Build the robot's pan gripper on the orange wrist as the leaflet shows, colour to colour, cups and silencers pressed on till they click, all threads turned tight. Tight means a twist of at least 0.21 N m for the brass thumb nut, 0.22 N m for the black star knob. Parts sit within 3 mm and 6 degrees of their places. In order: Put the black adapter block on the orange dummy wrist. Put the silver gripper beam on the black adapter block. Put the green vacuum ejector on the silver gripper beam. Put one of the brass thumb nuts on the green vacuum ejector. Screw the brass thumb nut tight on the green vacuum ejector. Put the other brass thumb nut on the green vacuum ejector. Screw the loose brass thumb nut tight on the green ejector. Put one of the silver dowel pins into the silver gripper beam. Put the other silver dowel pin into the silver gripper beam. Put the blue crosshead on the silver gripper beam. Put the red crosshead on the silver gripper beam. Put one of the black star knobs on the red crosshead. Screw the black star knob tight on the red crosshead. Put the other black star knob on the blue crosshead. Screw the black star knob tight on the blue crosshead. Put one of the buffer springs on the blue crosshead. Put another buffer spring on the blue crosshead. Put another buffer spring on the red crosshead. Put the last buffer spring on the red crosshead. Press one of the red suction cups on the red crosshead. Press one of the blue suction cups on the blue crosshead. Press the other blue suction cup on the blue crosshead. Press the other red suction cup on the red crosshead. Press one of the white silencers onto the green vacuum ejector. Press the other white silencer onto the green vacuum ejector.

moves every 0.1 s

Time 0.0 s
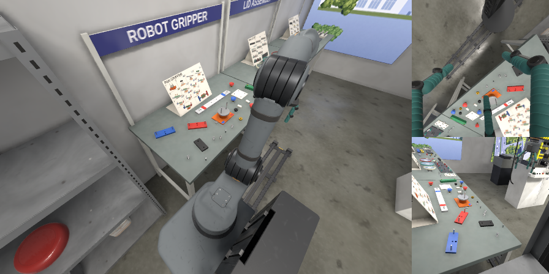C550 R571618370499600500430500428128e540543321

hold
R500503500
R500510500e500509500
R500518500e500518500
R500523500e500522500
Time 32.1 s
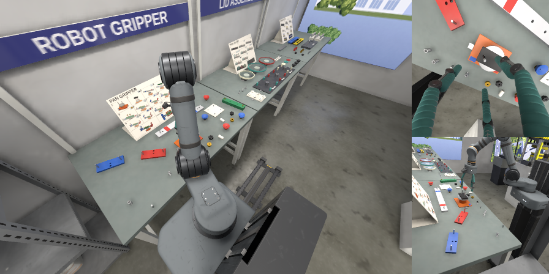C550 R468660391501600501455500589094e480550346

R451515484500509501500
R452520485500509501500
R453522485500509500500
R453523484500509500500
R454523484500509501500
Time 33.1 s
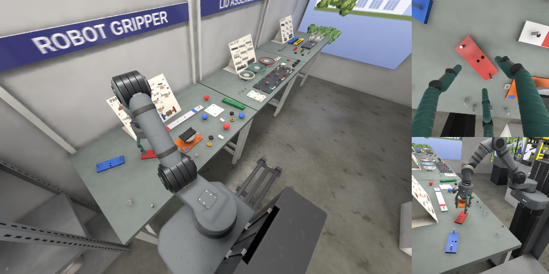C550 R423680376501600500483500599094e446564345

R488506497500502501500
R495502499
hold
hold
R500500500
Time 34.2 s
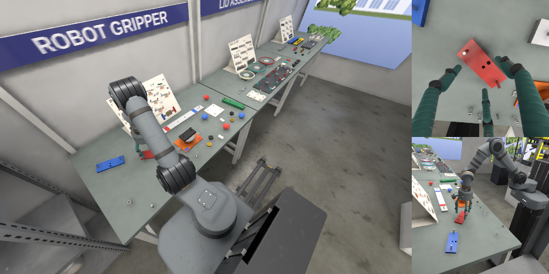C550 R419690373500600500486500599095e441569347

R501519498
R500515499
R500508500
R500503500
hold
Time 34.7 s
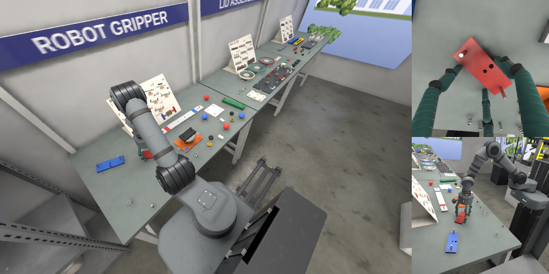C550 R419697373500600500486500599095e439573349

R500499500500501500476
hold
R500500501
hold
hold
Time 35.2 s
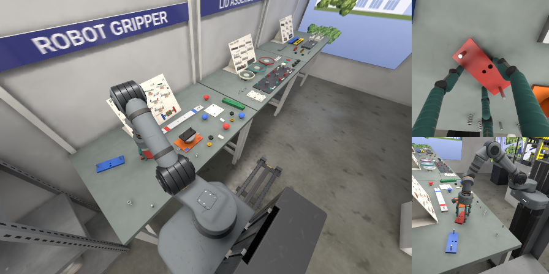C550 R419697373500600500487500599082e439573349

hold
hold
hold
hold
hold
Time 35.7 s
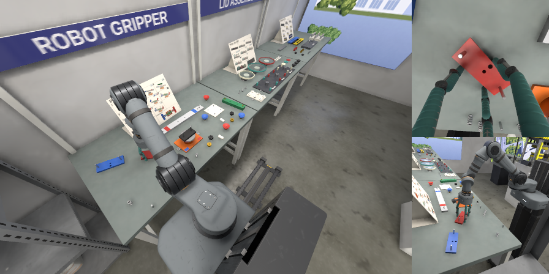C550 R419697373500600500487500599081e439573349

R495491503
R488483508500499500500
R475485517
R466494524
R464501526
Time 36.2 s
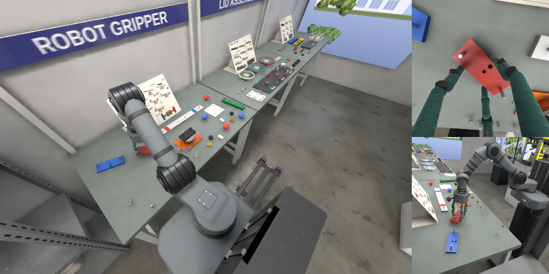C550 R410692379501600499487501599081e436576350

R467503523
R478505514
R490507507
R497508503
R499508501
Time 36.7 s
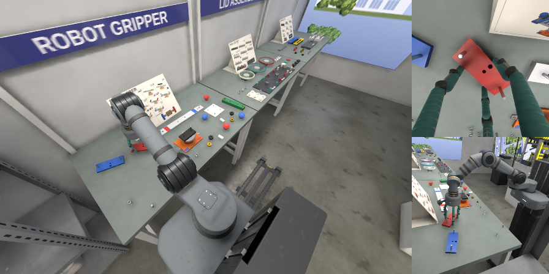C550 R400696386500600500486500599081e432586353

R500505500
hold
hold
R500501500500499500513
hold
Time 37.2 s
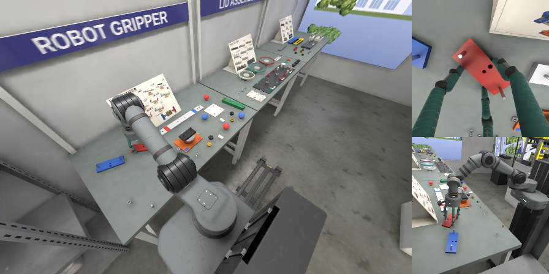C550 R400697386500600500486500599082e432587353

hold
hold
R500500500
hold
hold
hold
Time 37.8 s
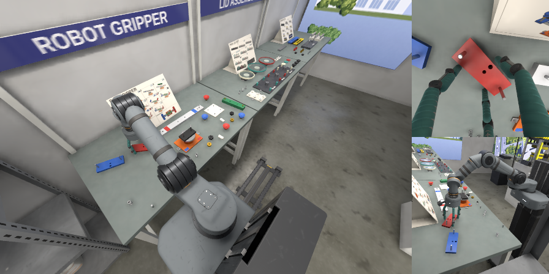C550 R400697386500600500486500599095e432587353

R500486500
R500473499500499500490
R500473498500493500500
R500481498500487500500
R499486500500483499500
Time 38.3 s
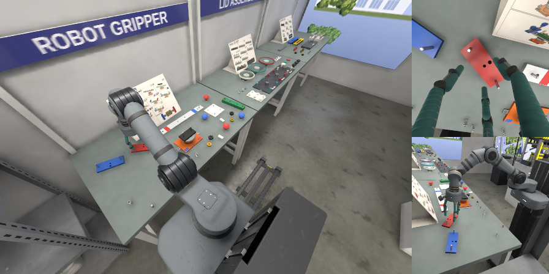C550 R399687386500600501476499597084e434580351

R499487500499482499500
R500488499499482500500
R500490499500481500500
R499494498500481500500
R499497498500482500500
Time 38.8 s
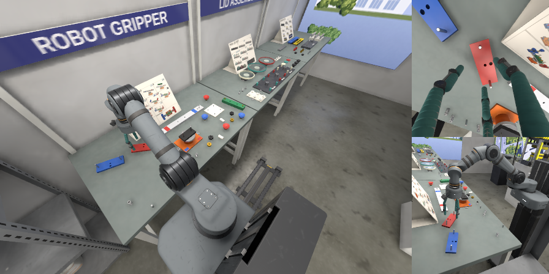C550 R399681385500600500440500580085e435577350

R499500499500484500500
R499502499500487500500
R500502499499493500500
hold
R500500500500500500500
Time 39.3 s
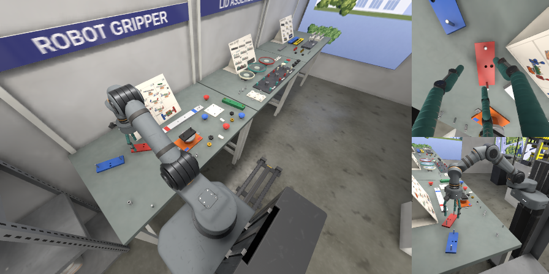C550 R399682385500600500428500570085e435577350

hold
hold
B500495500
B500486500
B501474500
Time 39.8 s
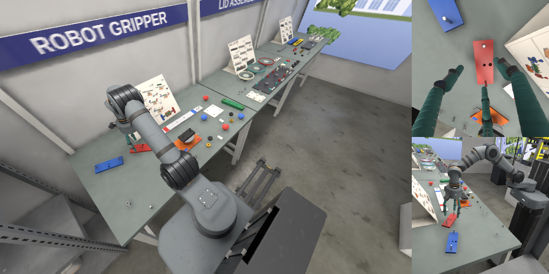C550 R399681385500600500428500570085e435577349

B502464500
B502455500
B502448499
B502442499
B502438500
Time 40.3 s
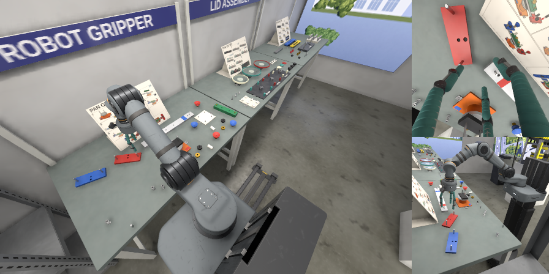C550 R399681385500600500428500570085e433577347

B502435500
B503433500
B503434499
B502437499
B502442500
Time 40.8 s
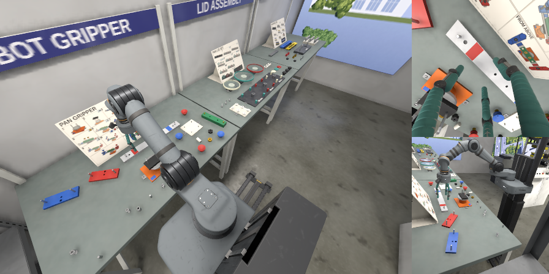C550 R399682384500600500428500570085e433577347

B502447500
B502454500
B502463500
B501472500
B500482499
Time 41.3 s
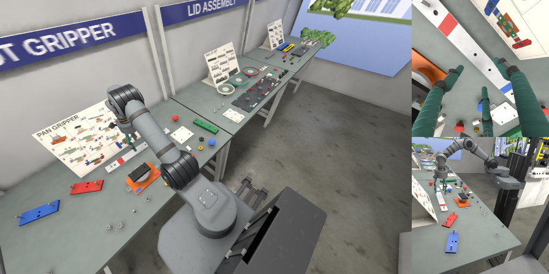C550 R399682384500600500428500570084e434577349

B500492500
hold
hold
hold
hold
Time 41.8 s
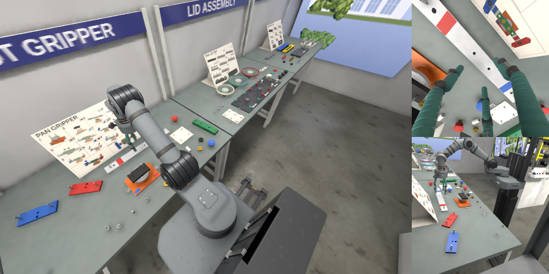C550 R399681385500600500428500570084e435577350

hold
hold
hold
R498505498
R496509496
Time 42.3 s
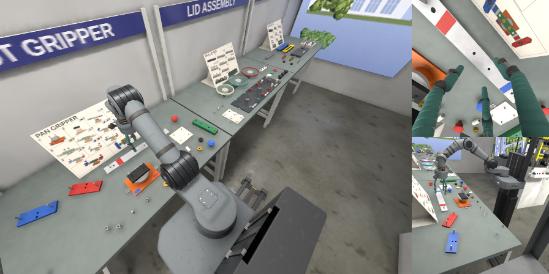C550 R398683384500600500428500570085e435578350

R495509495
R496506496
R498503498
hold
hold
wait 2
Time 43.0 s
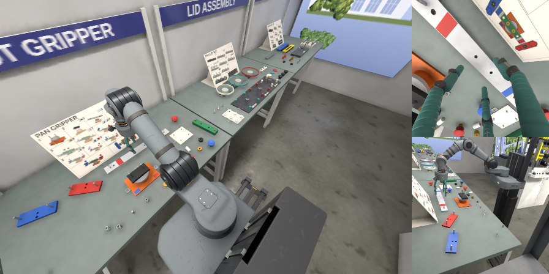C550 R397685383500600500428500570085e433579349

R500509501
R500517501
R499520501
R499518501
R500515500
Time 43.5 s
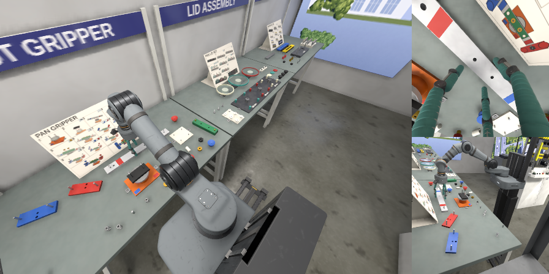C550 R397693383500600500428500570085e431584351

R500512500
R500507500
hold
hold
R500500500500500500476
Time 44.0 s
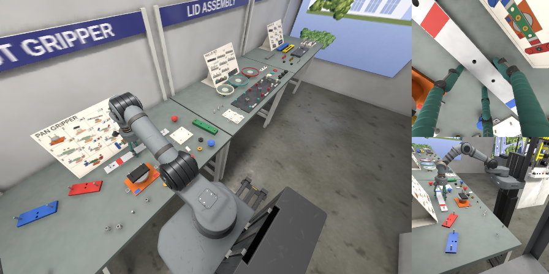C550 R397696383500600500428500570085e431586352

hold
hold
hold
hold
hold
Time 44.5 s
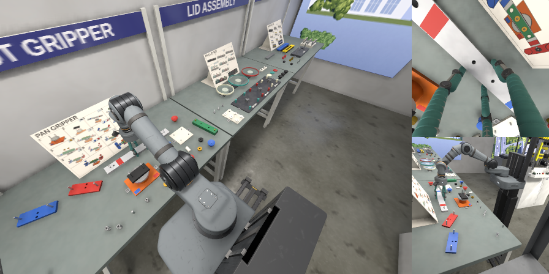C550 R397696383500600500428500570071e431586352

hold
hold
hold
hold
R501485498
R501469497500497500500
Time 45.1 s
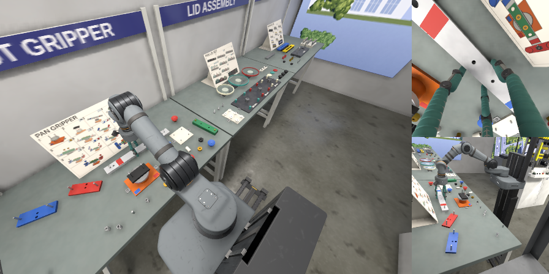C550 R398695382501600499428501570071e431585351

R499456494501483501500
R502450487500469500500
R502449484500462500500
R501450484500461500500
R502452483500461500500
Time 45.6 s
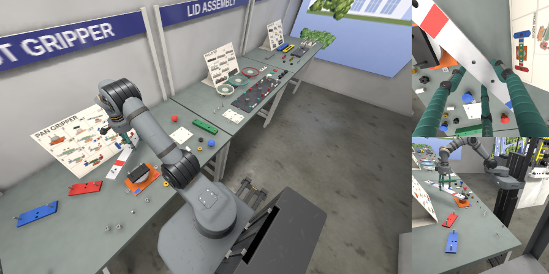C550 R398669375500600499401500512071e438569343

R502454482501461500500
R503460479501460500500
R503469477500461500500
R502480480500461500500
R501489484500460500500
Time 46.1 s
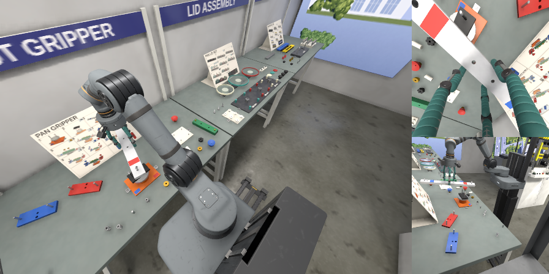C550 R400653365500600501422500437071e445558334

R501494486499460500500
R502496485499461500500
R502498483500461500500
R502500482500460500500
R503501482500460499500
